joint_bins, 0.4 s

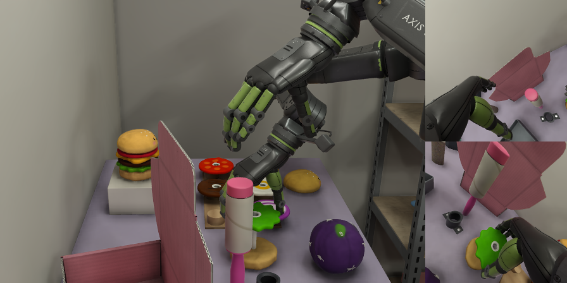R joints 73 39 -85 118 -140 79 -106, 474 -94 101, 0 0 -100, 99 13 0, 92, tips 15 -8 124, 21 99 126, 4 98 126, -13 93 122, -28 95 107. L joints 100 32 -70 97 68 -97 60, 533 114 351, 0 0 -100, -100 0 0, 96, tips 15 12 123, 21 -106 124, 4 -106 125, -13 -107 122, -28 -104 102. Torso joints 412. Base. Camera 793 759 611, -24 -90 -37, -97 26 1

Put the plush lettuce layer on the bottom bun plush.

112 126 118 118 107 114 133 203 128 128 128 128 128 128 128 128 128 128 128 128 128 128 128 128 128 128 128 128 128 128 255 128 128 128 128 128 128 128 128 128 128 128 128 128 128 128 128 128 128 128
